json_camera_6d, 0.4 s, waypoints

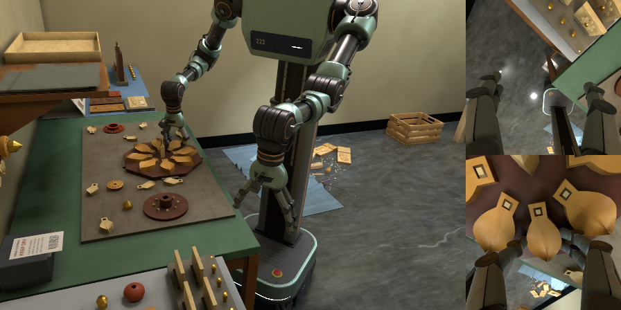R -234 -47 1509, -2 85 53, -85 -29 44, 46, tips 0 -32 145, 12 31 146, -12 31 146. L 74 142 874, -5 88 47, -85 -28 44, 126, tips 0 75 145, 12 -74 147, -12 -74 147. Base. Camera 720, 5 -88 -47
{"right": {"position": [-0.234, -0.047, 1.509], "rotation": [-0.528, 0.441, -0.725, -0.849, -0.293, 0.440], "gripper": 0.046, "thumb": [0.000, -0.032, 0.145], "index": [0.012, 0.031, 0.146], "middle": [-0.012, 0.031, 0.146]}, "left": {"position": [0.074, 0.142, 0.874], "rotation": [-0.518, 0.376, -0.768, -0.854, -0.281, 0.438], "gripper": 0.126, "thumb": [0.000, 0.075, 0.145], "index": [0.012, -0.074, 0.147], "middle": [-0.012, -0.074, 0.147]}, "base": [0.000, 0.000, 0.000]}

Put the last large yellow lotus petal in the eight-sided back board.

{"right": {"position": [-0.235, -0.051, 1.507], "rotation": [-0.528, 0.443, -0.725, -0.849, -0.284, 0.445], "gripper": 0.054, "thumb": [0.000, -0.037, 0.146], "index": [0.012, 0.036, 0.147], "middle": [-0.012, 0.036, 0.146]}, "left": {"position": [0.074, 0.142, 0.874], "rotation": [-0.518, 0.376, -0.768, -0.854, -0.281, 0.438], "gripper": 0.126, "thumb": [0.000, 0.075, 0.145], "index": [0.012, -0.074, 0.147], "middle": [-0.012, -0.074, 0.147]}, "base": [0.000, 0.000, 0.000]}
